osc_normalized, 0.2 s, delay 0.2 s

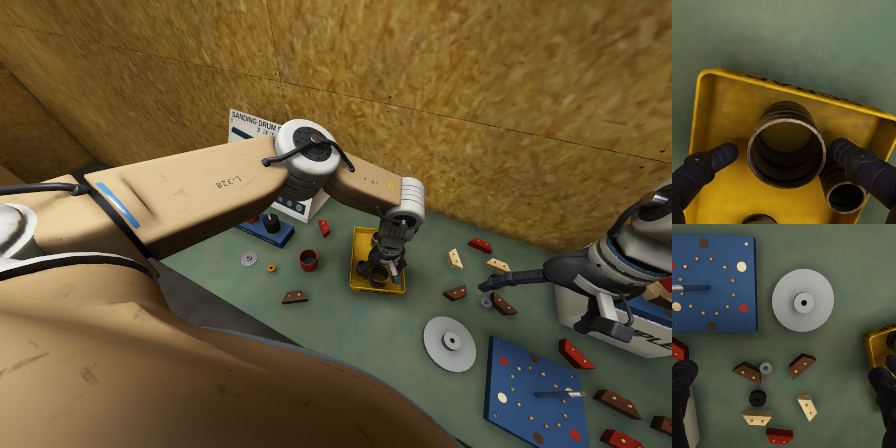R 356 -203 262, 0 0 -100, 0 100 0, 126, tips 0 -74 146, 0 74 147. L 403 59 48, 1 0 -100, -62 79 0, 69, tips 0 43 144, 0 -42 145. Base. Head 28 51. Camera 84 34 652, 55 29 -78, 47 -88 0

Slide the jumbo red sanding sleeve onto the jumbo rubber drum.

[0.000, 0.000, 0.000, 0.000, 0.000, 0.000, -1.00, 0.000, 0.000, 0.000, 0.000, 0.000, 0.000, -0.019, 0.075, 0.233, 0.000, 0.000, 0.000, -0.09, 0.000, 0.000, 0.000, 0.000, 0.000, 0.000, 0.000, 0.000, 0.000, 0.000, 0.000]
